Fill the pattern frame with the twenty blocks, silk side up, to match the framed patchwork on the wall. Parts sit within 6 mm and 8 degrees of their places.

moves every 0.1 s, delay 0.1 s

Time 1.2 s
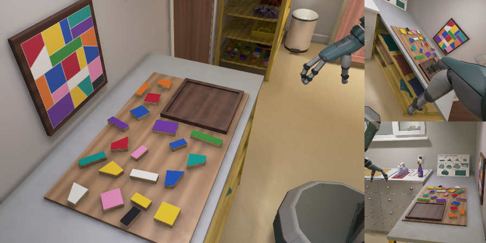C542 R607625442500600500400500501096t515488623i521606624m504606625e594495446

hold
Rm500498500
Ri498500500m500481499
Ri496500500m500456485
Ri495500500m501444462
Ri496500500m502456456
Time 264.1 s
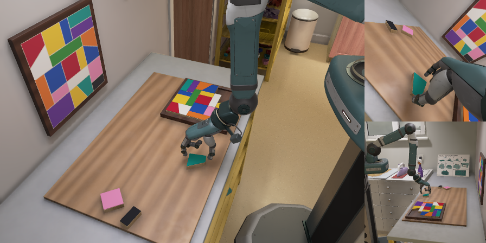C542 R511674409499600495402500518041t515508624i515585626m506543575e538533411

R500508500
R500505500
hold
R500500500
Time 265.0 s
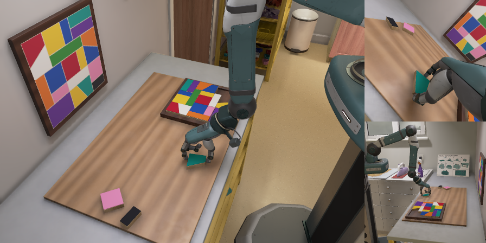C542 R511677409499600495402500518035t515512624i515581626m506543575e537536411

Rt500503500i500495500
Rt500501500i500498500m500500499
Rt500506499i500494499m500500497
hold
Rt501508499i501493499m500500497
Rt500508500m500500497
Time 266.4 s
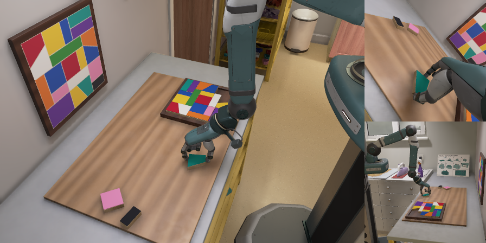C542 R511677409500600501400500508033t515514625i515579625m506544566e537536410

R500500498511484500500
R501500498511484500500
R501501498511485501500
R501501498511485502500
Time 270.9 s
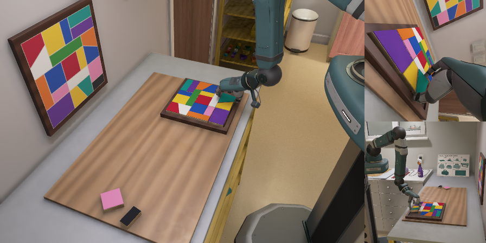C542 R543673483505590543407488536034t515513625i515580625m506545565e561540461

Rt500494500i500506500m500499504
Rt500496500i500504500m500500506
Rm500500506
Rm500500506
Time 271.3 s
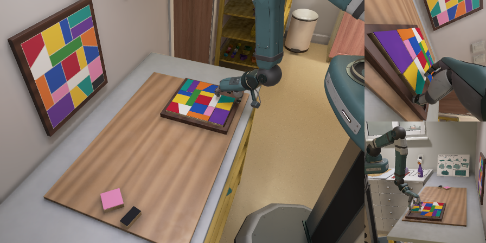C542 R543673482505590543407488536042t514507625i515586625m506544568e561539461

hold
hold
R500494500
R501489502500500499500
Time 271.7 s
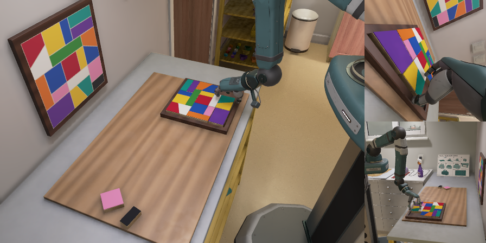C542 R543673482505590543407488536043t515507625i515586625m506544574e561539461

R503491511497501496500
R506495520495503493500t501504500i500494500
R506500520495502493500t501510500i500488500
R504503513496501495500t500510500
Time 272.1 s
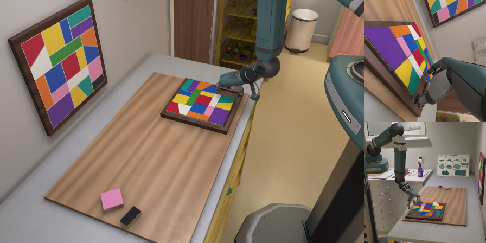C542 R544669487511591540408495538042t515507625i515585625m506544574e564533461

R502503506498501498500t500509500i500488500
Rt500509500i500495500
Rt500509500i500495500
Rt500501499i500496499
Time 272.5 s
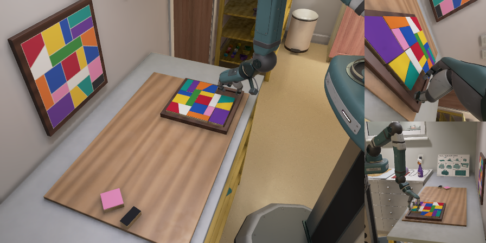C542 R545670490516592536408500539024t515518625i515571626m506544574e566532462

Rt500504499i500490499m500500498
Rt500501500i500498500m500500501
Rt500506499i500497499m500500499
Rt500501500i500501500m500500501
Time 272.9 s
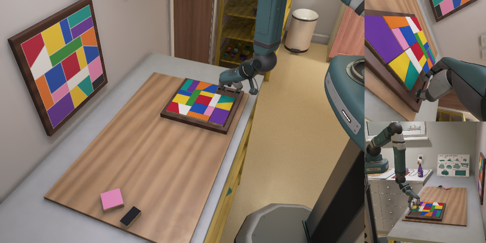C542 R545670490516592536408500539016t515523624i515565625m506544573e566532462

Rt500502500i500502500m500500501
hold
R500505500
R500510500
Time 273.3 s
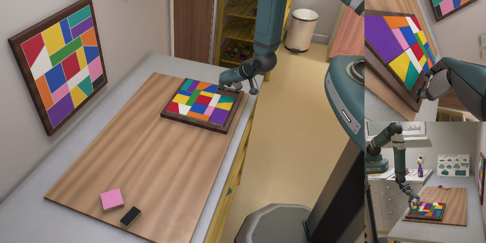C542 R545671490516592536408500539014t515526624i516567625m506544574e566532462

R500512500
R500510500
R499506499
R499502498
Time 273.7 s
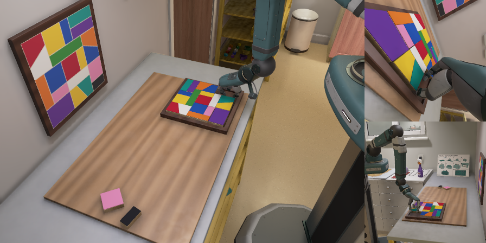C542 R545675490516592536408500539014t515526624i516568625m506544574e565537463

R499500497500499500500
R499500497
hold
hold
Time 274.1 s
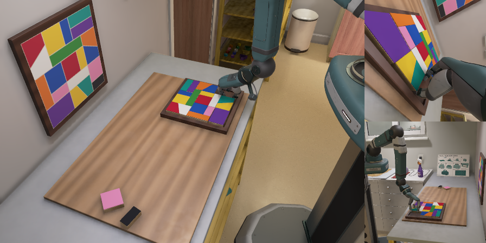C542 R545675489515592537408500538014t515526624i516568625m506544574e564537463

hold
R501498502
R501495503i499500500
R501486502
R499478499t500493500i500507500
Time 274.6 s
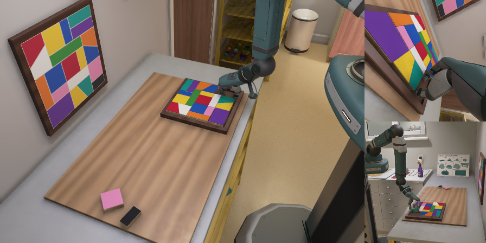C542 R545674490515592537408500539014t515526624i515568625m506544574e565536463

R492482489499498500500t500482500i500518500
R482491478499494501500
R473496467498491501500
R467497459497489501500i500504500
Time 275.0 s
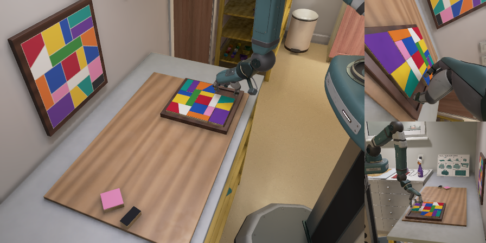C542 R540667483513592536406500533037t515511624i515584625m506544574e564529458

R463497454497488501500t500498500
R462498452497488501500
R461499451497488501500
R460499450497488501500
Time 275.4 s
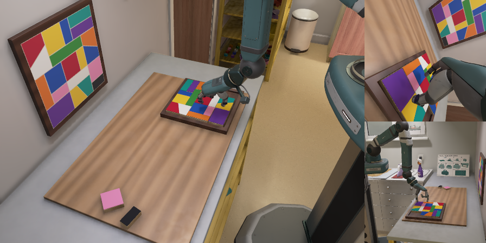C542 R524666464505594534401500516042t515508624i515586625m506544574e554528445

R460500450496488501500
R460500450497488501500
R460501451497489500500
R460501450496490500500
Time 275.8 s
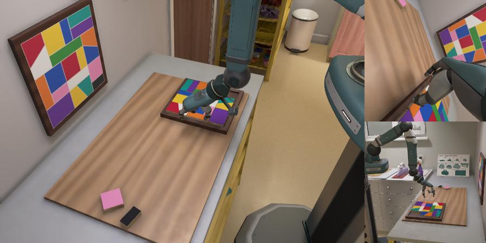C542 R507666443499595530400499498042t515508624i515586625m506544574e546527430

R460501450496490500500
R460502450497490500500
R461503451497491500500
R461503451497492500500
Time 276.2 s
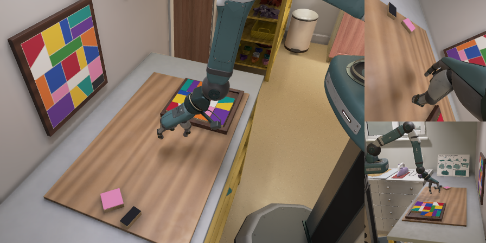C542 R490667422495597525402500483042t515508624i515586625m506544574e541529416

R461502451497493500500
R461503450497493500500
R461504450497494500500
R462505451497495499500
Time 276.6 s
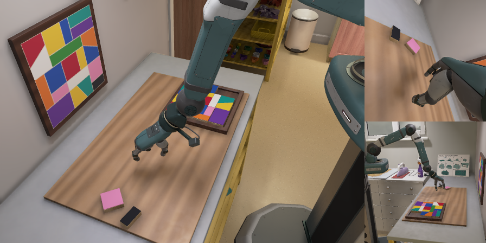C542 R473669401494598521404500472042t515508624i515586625m506544574e537534403

R463505452497495499500
R464505455497496499500
R469505461498497500500
R476505468498497500500
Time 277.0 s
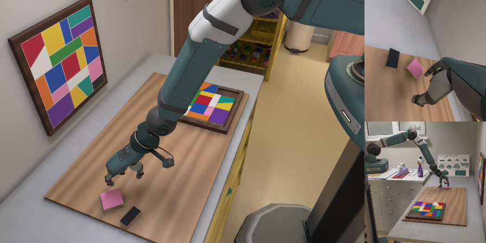C542 R457671381495599516406501466042t515508624i515586625m506544574e534543393

R484504478
R490503486
R495502493
hold
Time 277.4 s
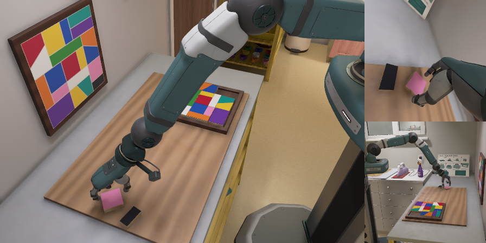C542 R451673372495599515407500463042t515508624i515586625m506544574e533551388

R500500500500500500500
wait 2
R500504499
R500508498
R500510499
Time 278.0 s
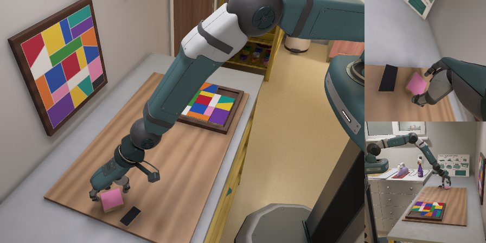C542 R451674372495599514407501463042t515508624i515586625m506544574e533552388

R500509500
R500506500
hold
hold
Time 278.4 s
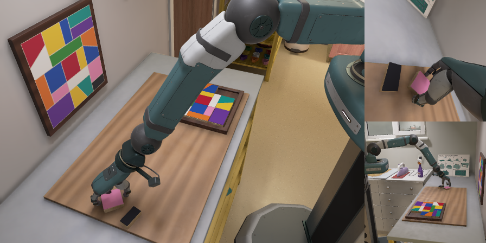C542 R451677372495599514407501463042t515508624i515586625m506544574e532555388

Rt500505500i500495500
hold
Ri500495500
Rt500504500i500495500
Ri500495500
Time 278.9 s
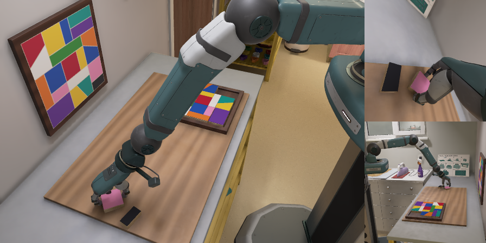C542 R451677372495599514407500463034t515512624i515580625m506544574e532555388

Rt500499500i500499500
Rt500503500i500496500m500500499
Rt501506500i501494500m500500497
hold
Rt501508499i501493499m500500497
Rt500508499m500500497
Rm500500497
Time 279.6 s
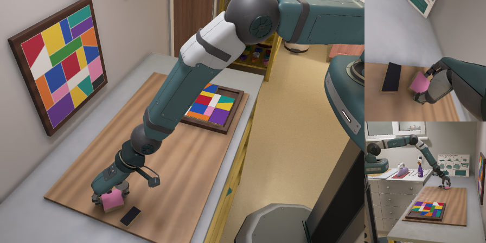C542 R451677372495599514407500463033t516513624i515579625m506544571e532555388

Rm500500497
hold
R500500500501498501500t500507500m500500497
R500500500503496501500
R501500499505493502500
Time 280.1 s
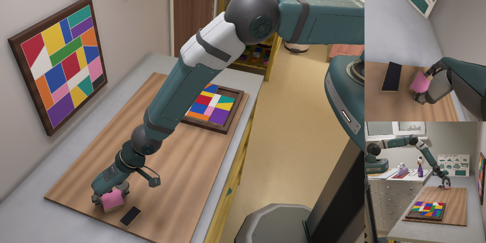C542 R451677372494599516408500461033t515513624i515579625m506544567e532555388

R501500499506491503500m500501498
R501501499508489504500
R502501499509488505500
R502501499509488506500
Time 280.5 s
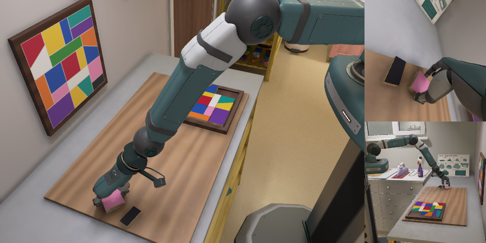C542 R451677372486596524414500448034t515513625i515579625m506545565e532555387

R502501499509488507500
R502501499509488507500
R502501499509488507500
R502501499508490508500
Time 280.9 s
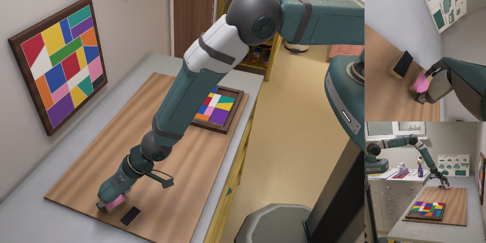C542 R451677372471590533425500433034t515513625i515579625m506545564e532554386

R502501499507491507500
R501501499505494505500
R501500500503496503500
R502495502502498502500
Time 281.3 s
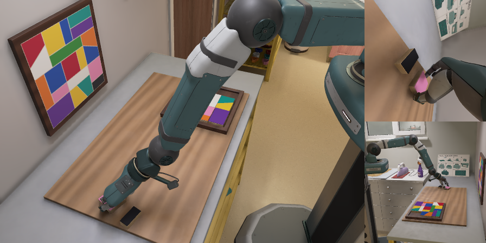C542 R451678371459583537433500425034t515513625i515579625m506545564e532555385

R504490505500500501500
R512489516499503500500
R521491528499505499500
R529491539499507499500
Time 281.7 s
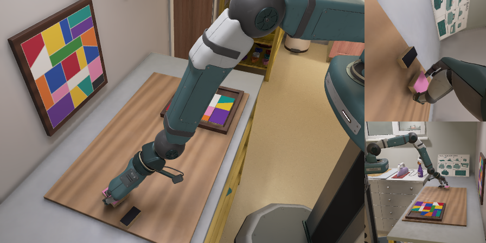C542 R455674376459583538432500427034t515513625i515579625m506545564e533551386

R534491546499509499500
R536492549499510498500
R536493550499511498500
R536494551499512499500
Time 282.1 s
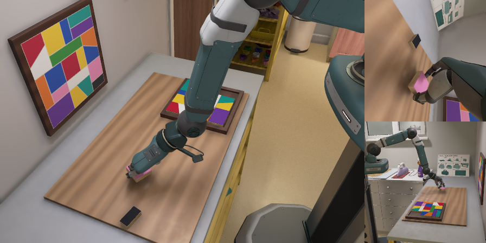C542 R470670395465584541423500436034t515513625i515579625m506545564e535541395

R537494552499512499500
R537494551499513498500
R536494551499513499500
R536495551499514499500
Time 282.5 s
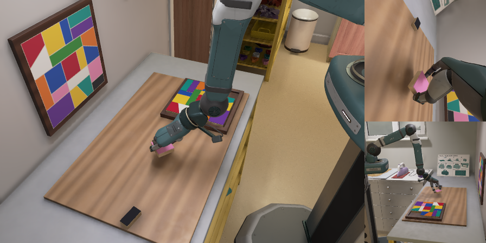C542 R486668417475586545413500451034t515513625i515579625m506545564e537534407

R537496552499515499500
R537496552499515499500
R536496552499516499500
R537497552498516499500
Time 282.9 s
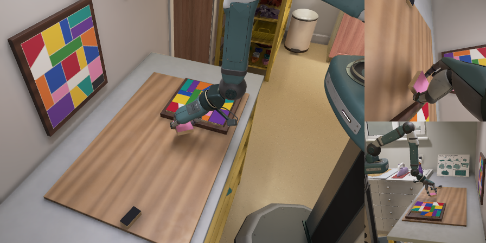C542 R502666438486587547404500471034t515513625i515579625m506545564e541530422

R537498552499517499500
R537500552499517499500
R537501552499517500500
R537502552499518500500
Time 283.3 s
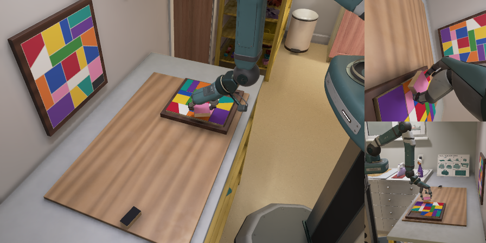C542 R518665460498589546400500496034t515513625i515579625m506545564e548529437

R538503552499518500500
R537504551499517500500
R535504549499516499500
R531504542499514499500
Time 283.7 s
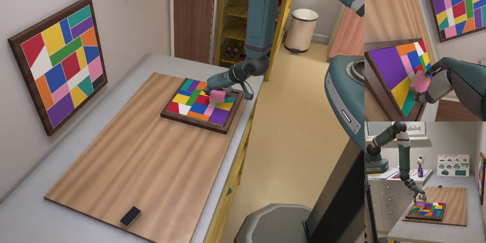C542 R534667481509590543402500522034t515513625i515579625m506545564e558530452

R526503534499511500500
R518503525500508500500
R512503516500505500500
R506502508
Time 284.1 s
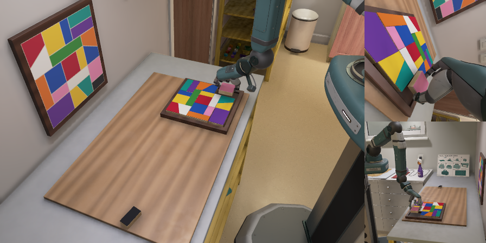C542 R543668494516590540407500536034t515513625i515579625m506545564e566531461

hold
R501500500
hold
hold
R500503500500500499500
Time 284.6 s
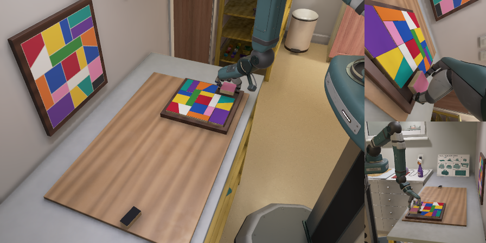C542 R544669495516590540407500537034t515513625i515579625m506545564e567531462

R500506500499499498500t501507499
R500506500498500498500
R500505500497500498500
R500503499
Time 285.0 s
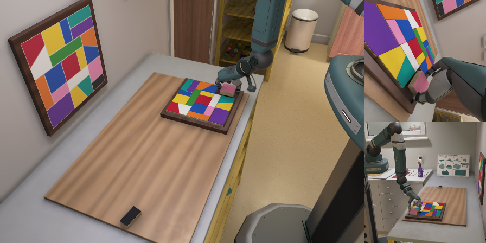C542 R545671495518591538407503537034t516513624i515579625m506545564e567533463

R499502498499500499500
R499503499
R500504500
R500506500
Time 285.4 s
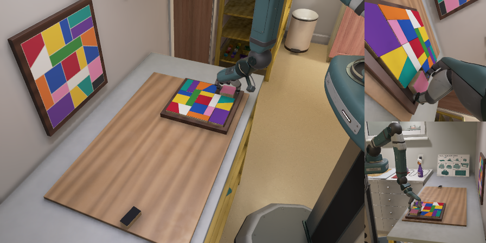C542 R544672495519591537407505537034t516513624i515579625m506545564e567533463

R500507499t500505500i500495500
Rt500502500i500498500
R500501500t500499500i500501500
Rt500497500i500503500
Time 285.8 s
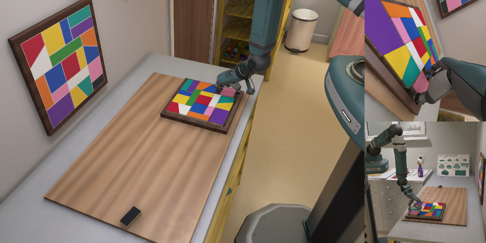C542 R545675494519591537407505537034t516513624i515579625m506545564e566536464

Rt500495500i500505500
hold
Rt500498500m500499503
Rm500499505
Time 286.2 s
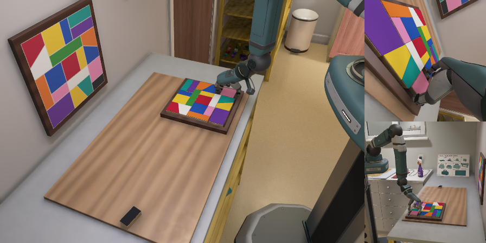C542 R545675495519591537407505537040t516509624i515583625m506545564e566536464

R500500500501500501500i500501500m500500506
R500498499503500503500m500500506
R501497498506501506500m500500505
R502497498509501508500
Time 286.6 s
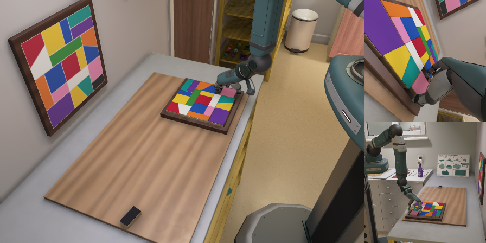C542 R544674495517591538407502537041t516508624i515585625m506544571e566536464

R501497499510501508500
R497499501507500506500m500500501
R493500503503500504500
R491501503501500503500
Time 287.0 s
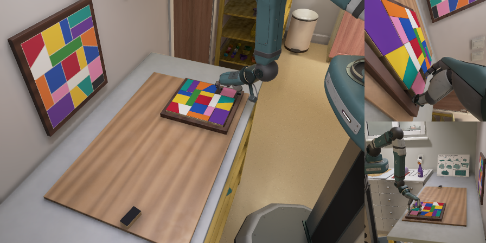C542 R544673495508587549408488537041t516508624i515585625m506544574e565541465

R491501503501500503500t499501500
R493501503
R496501502
hold
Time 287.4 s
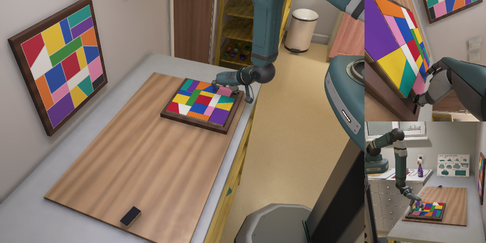C542 R540673496505586550409483537041t515508624i515585625m506544574e563543465

hold
R501498499
R502496499
R502491499
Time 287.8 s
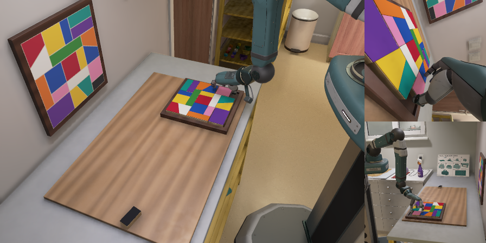C542 R540673496505586550409484537041t515509624i515585625m506544574e563542465

R500486497500500501500t500505500i500494500
R493487485498500504500t500511500i500488500
R484490470495499506500t500511500i500488500
R477492458492498508500t500509500i500495500
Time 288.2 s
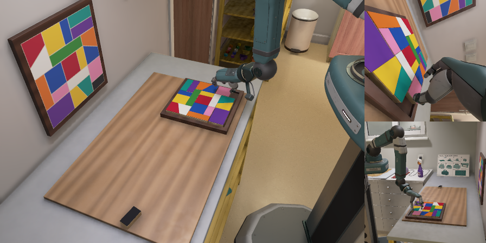C542 R538668491501588548409481537031t515515625i515577625m506544574e563538463

R473493451490498510500t500502500i500497500
R471494447489497510500t500502500i500498500
R470495446488496509500t501500500i500496500
R470497446488496509500t501505499i501492499m500500497
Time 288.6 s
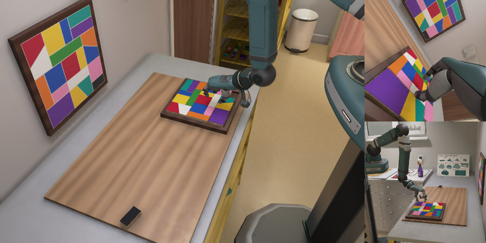C542 R527665469487593534411474537023t515520625i515573625m506544574e554535452

R470498447487496509500t500502500i500498500m500499500
R470499446486496508500t500501500i500502500m500500501
R470501446486496507500m500500502
R469502446486496506500
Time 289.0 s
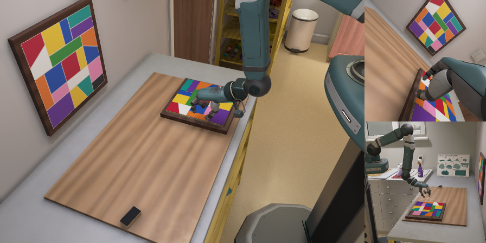C542 R514665446475596514412471538019t515522624i516570625m506543574e545535437

R469503446486496505500
R470503446486497504500
R470504446485497504500
R470504446485498503500
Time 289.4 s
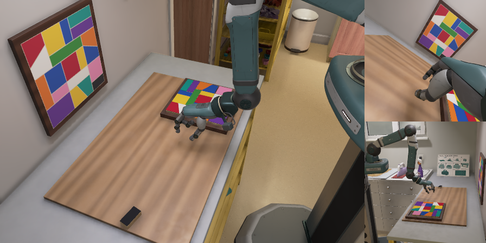C542 R500666422468594492412473539021t515522624i515572625m506544574e539536421

R469504446485498502500
R469505447485498502500
R470506446485499501500
R470506447485499500500
